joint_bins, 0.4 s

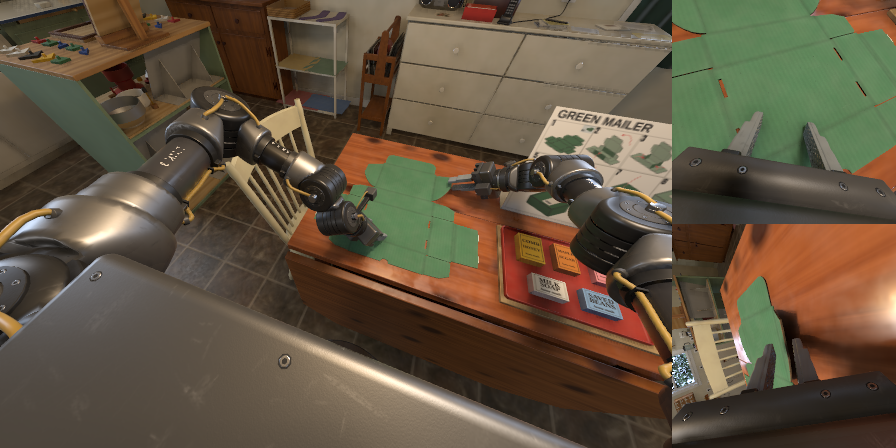R joints 78 14 -101 24 -34 48 130, 766 -161 787, 28 74 -62, 0 -64 -77, 24. L joints 85 22 -114 119 -37 -49 131, 508 44 768, 54 -38 -75, -57 -82 0, 56. Torso joints 633. Base. Head 20 55. Camera 115 25 1319, 55 20 -81, 34 -94 0

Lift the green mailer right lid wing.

126 122 132 128 128 122 129 56 128 128 128 128 128 128 128 129 128 128 128 128 128 128
